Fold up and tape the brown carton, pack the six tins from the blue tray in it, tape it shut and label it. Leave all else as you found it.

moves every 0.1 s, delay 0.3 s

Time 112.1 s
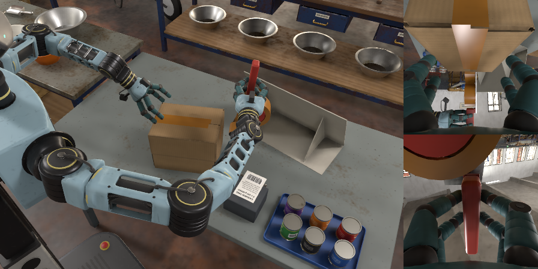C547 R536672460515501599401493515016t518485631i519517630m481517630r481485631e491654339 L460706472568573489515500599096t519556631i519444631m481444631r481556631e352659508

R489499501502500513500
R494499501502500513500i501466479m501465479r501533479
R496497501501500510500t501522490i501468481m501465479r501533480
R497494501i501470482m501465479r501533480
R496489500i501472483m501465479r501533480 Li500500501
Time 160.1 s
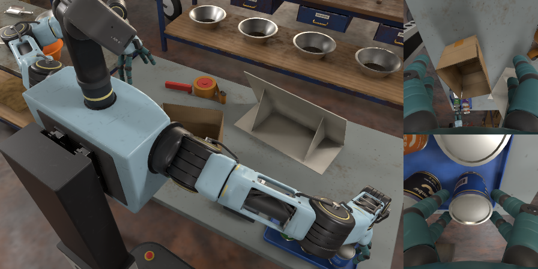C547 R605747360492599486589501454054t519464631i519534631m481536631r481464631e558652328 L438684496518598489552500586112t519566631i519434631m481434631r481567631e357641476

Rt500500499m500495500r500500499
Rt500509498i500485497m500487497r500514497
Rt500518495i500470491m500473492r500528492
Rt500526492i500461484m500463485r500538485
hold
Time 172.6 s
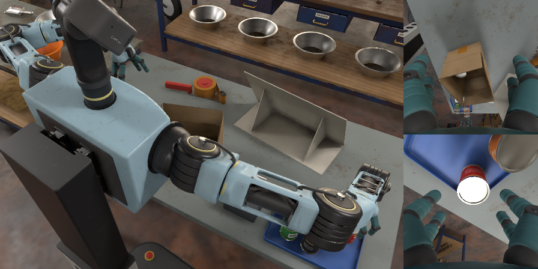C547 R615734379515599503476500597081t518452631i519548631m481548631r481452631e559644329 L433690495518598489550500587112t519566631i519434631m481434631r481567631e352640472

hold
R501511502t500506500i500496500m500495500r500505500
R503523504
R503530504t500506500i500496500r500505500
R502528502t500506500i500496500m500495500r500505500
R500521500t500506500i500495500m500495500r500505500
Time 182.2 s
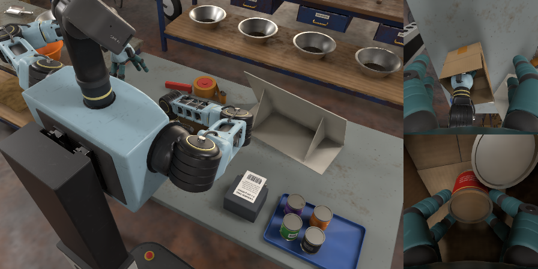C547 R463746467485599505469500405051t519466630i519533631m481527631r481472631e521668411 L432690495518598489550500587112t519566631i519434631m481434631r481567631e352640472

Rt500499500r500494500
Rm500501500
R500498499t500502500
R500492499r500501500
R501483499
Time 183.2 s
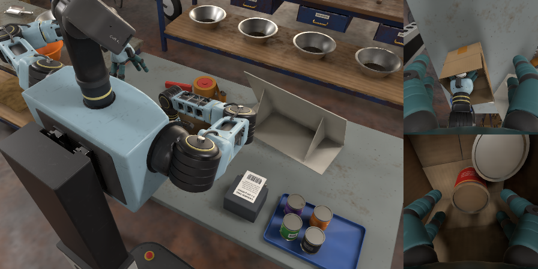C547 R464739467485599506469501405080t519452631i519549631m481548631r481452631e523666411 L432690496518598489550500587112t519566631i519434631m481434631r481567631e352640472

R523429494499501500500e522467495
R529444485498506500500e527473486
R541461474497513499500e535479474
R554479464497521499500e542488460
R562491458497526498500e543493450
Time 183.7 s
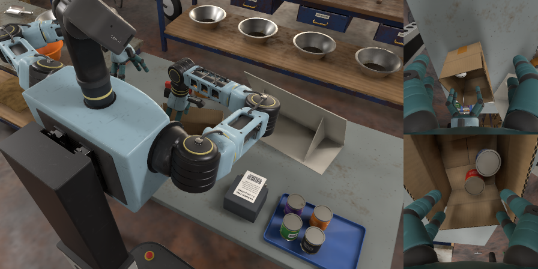C547 R475710466485599506468501405080t519452631i519549631m481548631r481452631e536653408 L432690495518598489550500587112t519566631i519434631m481434631r481567631e352640472

R565499455497529498500e540497443
R565502455497530498500e535498439
R564506455497530498500e529497437
R563510456498530499500
R563515455498530499500
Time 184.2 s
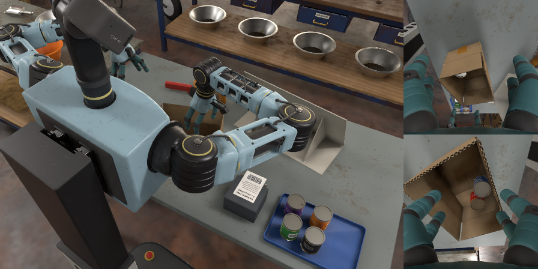C547 R499703451489599508438500421080t519452631i519549631m481548631r481452631e553647391 L433690495518598489550500587112t519566631i519434631m481434631r481567631e352640472

R562519456498530499500
R562523456499530498500
R561526457499530498500
R560528457500530499500
R559528458500530499500
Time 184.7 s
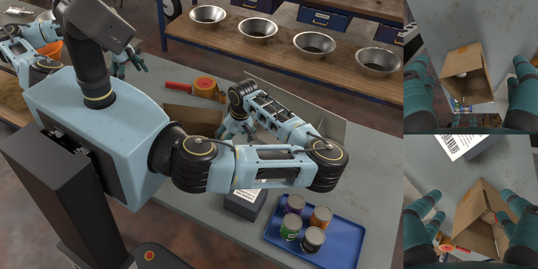C547 R526708433495599510410500456080t519452631i519549631m481548631r481452631e563647362 L432690495518598489550500587112t519566631i519434631m481434631r481567631e352640472

R559527458501530499500
R559527458501530499500
R557527459502530499500
R554528462502530499500
R547529466503530499500
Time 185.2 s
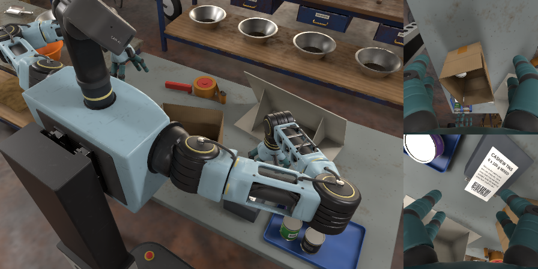C547 R553720415500599512400500499080t519452631i519549631m481548631r481452631e562646337 L432690495518598489550500587112t519566631i519434631m481434631r481567631e352640472

R539528472503528499500
R524520482502519499500
R511510491501510499500
R502502498
hold
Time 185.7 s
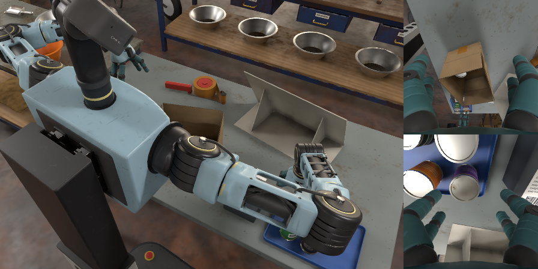C547 R575733401506599514409500542080t519452631i519549631m481548631r481452631e558644326 L433690495518598489550500587112t519566631i519434631m481434631r481567631e352640472

hold
hold
hold
R498499500
hold
hold
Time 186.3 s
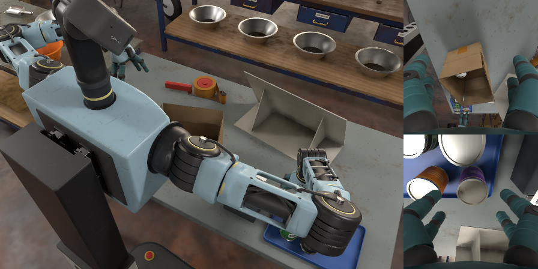C547 R576734400508599514412500547080t519452631i519549631m481548631r481452631e558644326 L433690495518598489550500587112t519566631i519434631m481434631r481567631e352640472

R499500500
R499500500
hold
R499501500t500506500i500496500m500495500r500505500
R500511503
R500523506t500506500i500496500m500495500
R501529505t500505500i500496500m500495500r500505500e506510518
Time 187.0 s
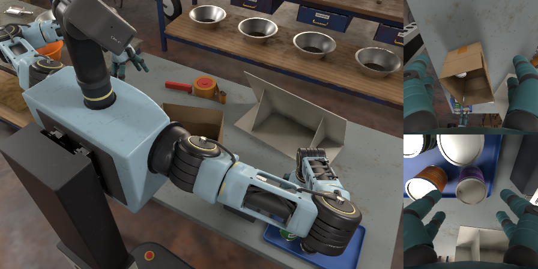C547 R576734400508599514412500547080t519452631i519549631m481548631r481452631e558644326 L433690495518598489550500587112t519566631i519434631m481434631r481567631e352640472

R500528503t500505500i500495500m500495500r500505500
R500521500t500505500m500495500r500505500
R499514499t500505500i500495500m500495500r500505500
Rt500505500i500495500m500495500r500505500
R499502499t500505500i500495500m500495500r500505500
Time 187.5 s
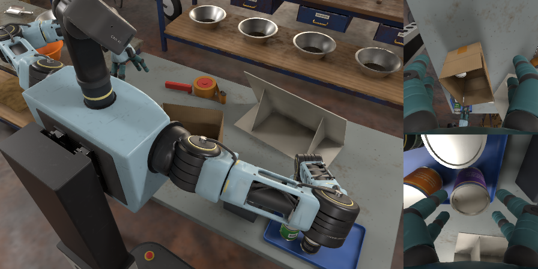C547 R576744402507599514412500547065t519461631i519542631m481541631r481459631e559647331 L433690495518598489550500587112t519566631i519434631m481434631r481567631e352640472

Rt500505500i500495500m500495500r500505500
Rt500499500i500495500m500495500r500505500
Ri500495500m500495500r500505500
Ri500495500m500495500r500505500
Ri500500499m500495500r500505500
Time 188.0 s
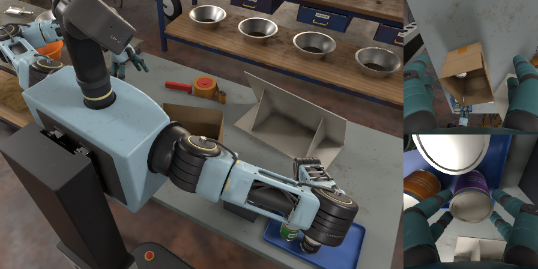C547 R576747402508599514412500547052t519468631i519536631m481534631r481466631e560648333 L433690495518598489550500587112t519566631i519434631m481434631r481567631e352640472

Ri500501500m500495500r500505500
Rt500501500i500498500m500499500r500502500
Rt500511498i500483497m500485496r500515496
Rt500520495i500469491m500472490r500529490
Rt500526493i500461485m500464484r500537484
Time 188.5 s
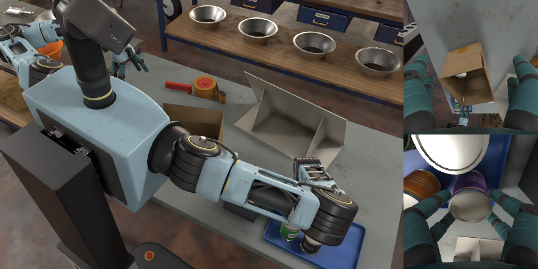C547 R576747402508599514412500547053t519465631i519534631m481529631r481471631e560648333 L433690495518598489550500587112t519566631i519434631m481434631r481567631e352640472

Rt500524493m500466485r500535485
R499498499r500533485
R499493500i500462484
R499485500
R499469500
R499453499
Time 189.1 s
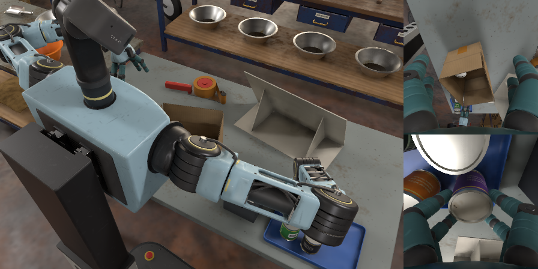C547 R576747402508599514412500547046t519469630i519531631m481525630r481475631e560648333 L433690495518598489550500587112t519566631i519434631m481434631r481567631e352640472

R496439500500499500500
R491433504500498500500
R478438516500497500500
R464448531500496500500
R452459543499496501500
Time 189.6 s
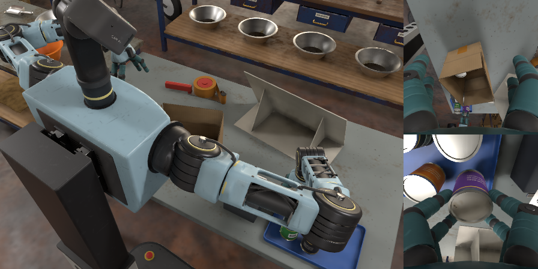C547 R576733402508599514412500547046t519469630i519531631m481525630r481475631e558644327 L433690495518598489550500587112t519566631i519434631m481434631r481567631e352640472

R447465549499496501500
R444468551500497501500e516505550
R444469551500497500500
R444470551501497500500
R444471550500497500500
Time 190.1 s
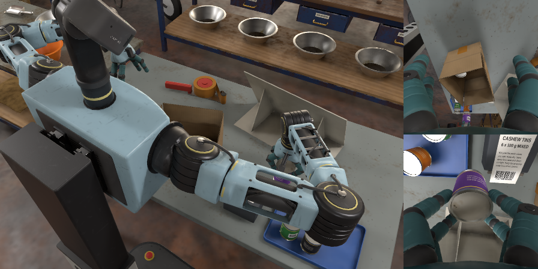C547 R561711415507599514409501542046t519469630i519531631m481525630r481475631e560642332 L433690495518598489550500587112t519566631i519434631m481434631r481567631e352640472

R444474550501497501500
R444477549501496501500
R445483547501496501500
R446488545
R447494543501497500500
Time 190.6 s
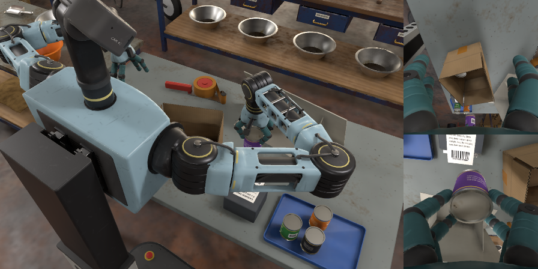C547 R537698437507599514408501539046t519469630i519531631m481525630r481475631e564643359 L433690495518598489550500587112t519566631i519434631m481434631r481567631e352641472

R448499542501497500500e473499557
R449503540501496500500
R450505539
R450507538501497500500
R454507536501497500500
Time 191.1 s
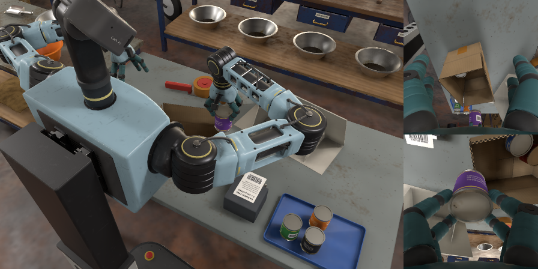C547 R513694457506599514406501534046t519469630i519531631m481525630r481475631e556644388 L432690496518598489550500587112t519566631i519434631m481434631r481567631e352640472

R467505525
hold
hold
hold
hold
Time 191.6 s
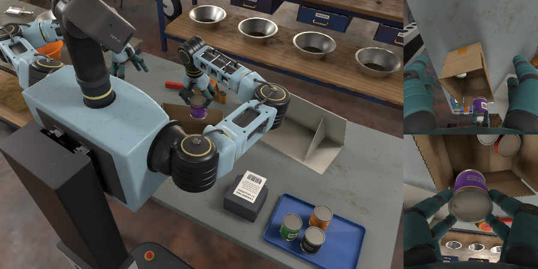C547 R492696473506599514405501530046t519469630i519531631m481525630r481475631e539645407 L432690496518598489550500587112t519566631i519434631m481434631r481567631e352640472

Ri501462484m501468485r501532485
Ri501462484m501468485r501532485
Ri501462484m501468486r501532486
R501499498i501462484m501468486r501532486
R502499498i501462484m501468486r501532486
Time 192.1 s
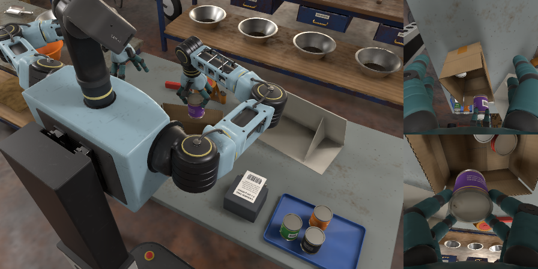C547 R492697474505599515405501530046t519469630i519531631m481525630r481475630e538645408 L433690495518598489550500587112t519566631i519434631m481434631r481567631e352640472

Ri501462484m501468486r501532486
Ri501462484m501468486r501532486
Ri501462484m501468486r501532486
Ri502462484m502468486r502532486
R501510499i502462484m502468486r502532486
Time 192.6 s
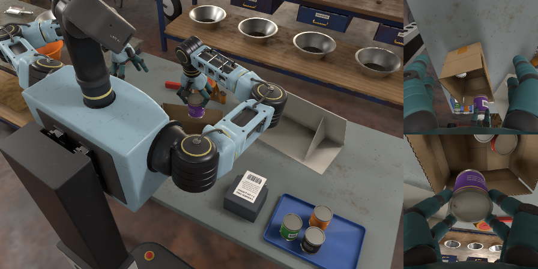C547 R492697474505599515405501530046t519469630i519531631m481525630r481475630e539645408 L432690495518598489550500587112t519566631i519434631m481434631r481567631e352640472

R502529500i502462484m502468486r502532486
R503546501i502462484m502468486r502532486
R505554503i502462484m502468486r502532486e495522499
R505556504i502462484m502468486r502532486e493521500
R504556503i502462484m502468486r502532486
R502556500i502462484m502468486r502532486
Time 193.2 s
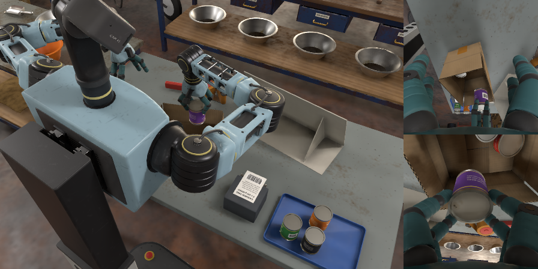C547 R492705475505599514405501530046t519469630i519531631m481525630r481475630e538649407 L432690495518598489550500587112t519566631i519434631m481434631r481567631e352640472

R500556499i502462484m502468486r502532486
R500552498i502462484m502468486r502532486
R500544498t499523493i502462484m502468486r502532486
R500534498i502462484m502468486r502532486
R500527498i502462484m502468486r502532486
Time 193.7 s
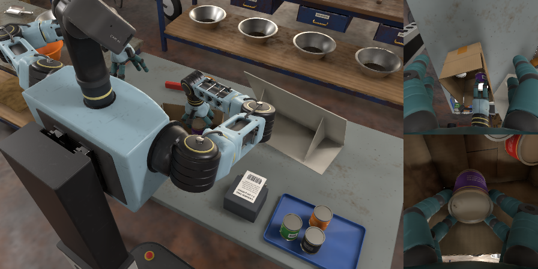C547 R494732477505599514405501530046t519469630i519531631m481525630r481475630e534659407 L432690495518598489550500587112t519566631i519434631m481434631r481567631e352640472

R500518498i502462484m502468486r502532486
Ri502462484m502468486r502532486
R500502499i502462484m502468486r502532486
Ri502462484m502468486r502532486
Ri502462484m502468486r502532486
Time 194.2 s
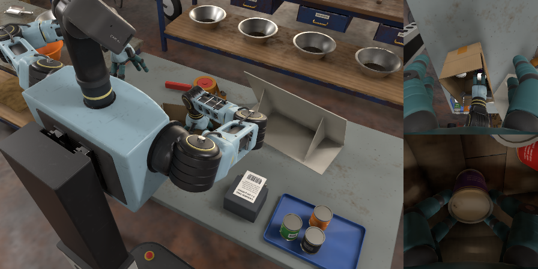C547 R494746476505599514405501530046t519469630i519531631m481525630r481475630e530666407 L432690496518598489550500587112t519566631i519434631m481434631r481567631e352640472

Ri502462484m502468486r502532486
Rt499512498i501479495m501483495r501517495
Rt500501500i500501500m500500501r500501500
Rt500498500i500502500m500502500r500498500
Rt500496500i500504500m500504500r500496500
Rt500490500i500509500m500513499r500486500
R500500498t499481500i500518499m500524499r500476499
Rt499487501i500513500m500520500r500480500
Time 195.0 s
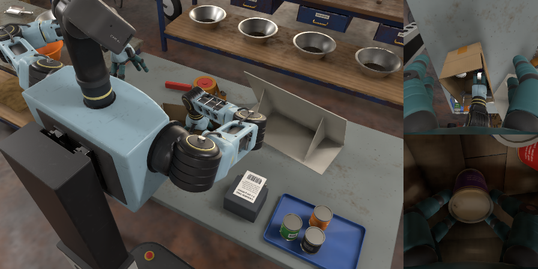C547 R494746477505599515405501530050t519467630i519534631m481527631r481473631e529667407 L432690496518598489550500587112t519566631i519434631m481434631r481567631e352640472

Rt499494500i500507500m500511500r500489500
Rr500497500
Rt500501500
R501495499r500501500
R501488499
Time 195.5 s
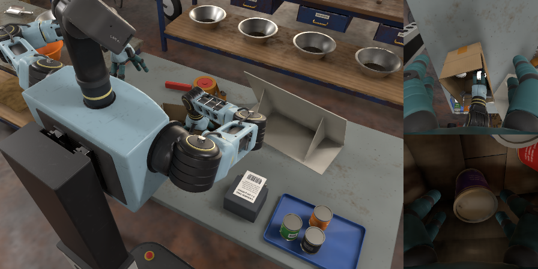C547 R494746476505599515405501530082t519451631i519548631m481548631r481452631e529667407 L432690495518598489550500587112t519566631i519434631m481434631r481567631e352640472

R499475497
R497461495e513480501
R493446490
R489435485
R487428484
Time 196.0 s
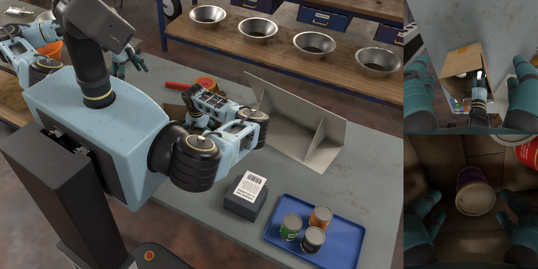C547 R494741476505599515405501530081t518452631i519548631m481549631r481452631e531665407 L432690496518598489550500587112t519566631i519434631m481434631r481567631e352640472

R491424486
R506433482
R528452471
R549473458e543484457
R561489450499499501500
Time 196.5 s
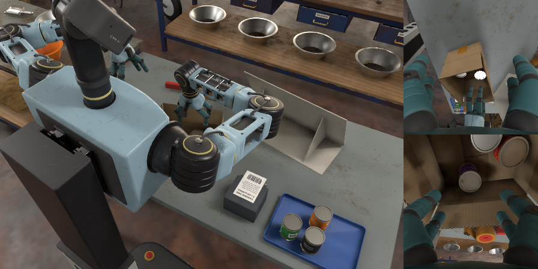C547 R490712471505599516405500530081t518452631i519548631m481549631r481452631e538653406 L432690495518598489550500587112t519566631i519434631m481434631r481567631e352640472

R566497447
R566502447
R566506448
R565510448499500499500
R565515448
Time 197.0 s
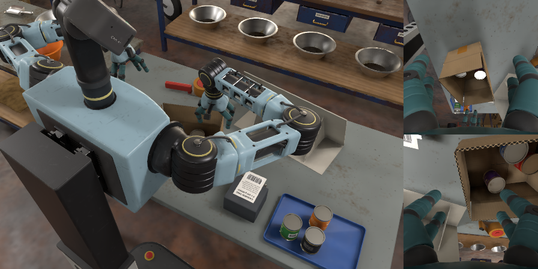C547 R512703453504599516404499529081t518452631i519548631m481549631r481452631e555647388 L433690495518598489550500587112t519566631i519434631m481434631r481567631e352640472

R565519448e505492427
R564522449
R563524450
R562525450
R562525450
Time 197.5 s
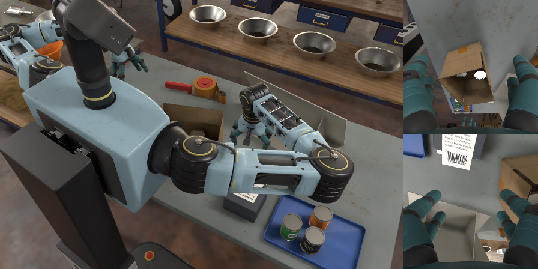C547 R540708432504599516404500528081t518452631i519548631m481549631r481452631e564646355 L432690495518598489550500587112t519566631i519434631m481434631r481567631e352640472

R563525450
R562525450499499499500
R562525451
R560525452
R555527457500500499500
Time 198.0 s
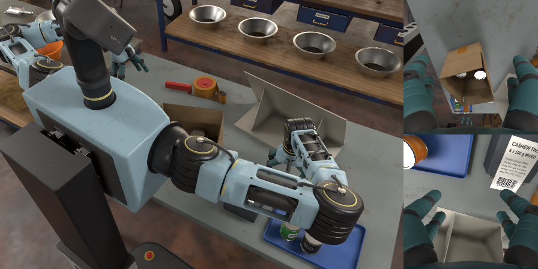C547 R567720411504599515404500528081t518452631i519548631m481549631r481452631e560643331 L432690495518598489550500587112t519566631i519434631m481434631r481567631e352640472

R547529462
R533525473
R518516485
hold
hold
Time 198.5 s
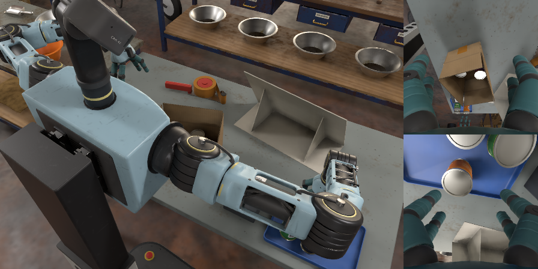C547 R592732392504599515404500527081t518452631i519548631m481549631r481452631e557642324 L433690495518598489550500587112t519566631i519434631m481434631r481567631e352640472

R498499500
hold
hold
hold
R498499500
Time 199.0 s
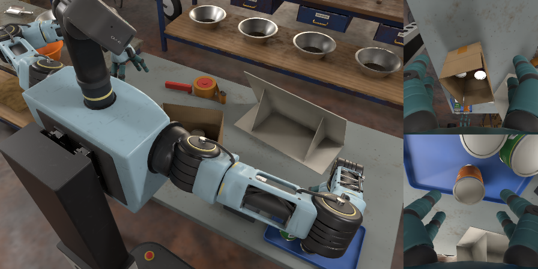C547 R595734390505599515404500527081t518452631i519548631m481549631r481452631e557643325 L433690495518598489550500587112t519566631i519434631m481434631r481567631e352640472

hold
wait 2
R502511501t500505500i500495500m500494500r500505500
R504523502
R503531502t500505500r500505500
R501529501t500505500i500495500m500495500r500505500
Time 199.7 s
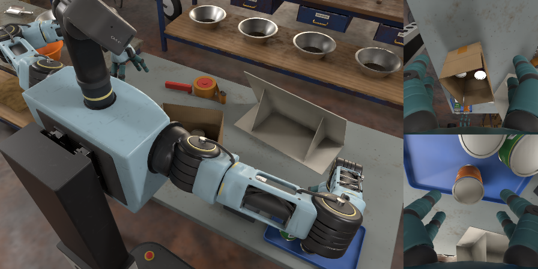C547 R595734390505599515404501527081t518452631i519548631m481549631r481452631e557643325 L433690495518598489550500587112t519566631i519434631m481434631r481567631e352640472

R499521500t500505500i500495500m500495500r500505500
R499513499t500505500i500495500m500495500r500505500
R499506499t500505500i500495500m500495500r500505500
R499502499t500505500i500495500m500495500r500505500
Rt500505500i500495500m500495500r500505500
